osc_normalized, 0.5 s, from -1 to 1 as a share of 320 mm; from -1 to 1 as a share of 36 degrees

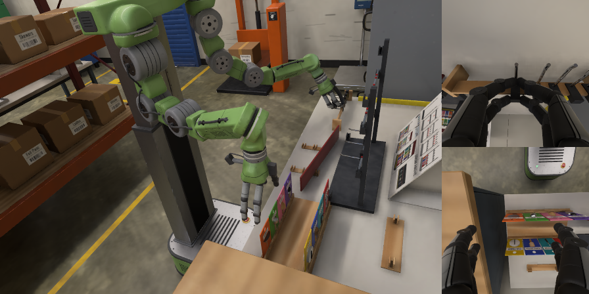R 501 -349 234, 0 0 -100, 0 100 0, 126, tips 18 -74 147, 18 74 147, -18 74 147, -18 -74 147. L 547 526 60, 53 0 -85, 1 100 0, 0, tips 19 8 144, 18 -5 143, -18 -14 147, -18 15 147. Base. Camera 791 -913 863, -47 68 -56, 87 46 -17

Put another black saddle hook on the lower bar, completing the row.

[0.000, 0.000, 0.000, 0.000, 0.000, 0.000, -1.00, 0.000, 0.000, 0.000, 0.000, 0.000, 0.000, 0.000, 0.000, 0.000, 0.000, 0.000, 0.000, 0.015, -0.032, 0.167, -0.005, -0.029, 0.002, 1.00, 0.000, 0.004, 0.000, 0.000, -0.005, 0.002, 0.000, -0.004, 0.001, 0.000, 0.007, 0.002, 0.000, 0.000, 0.000]
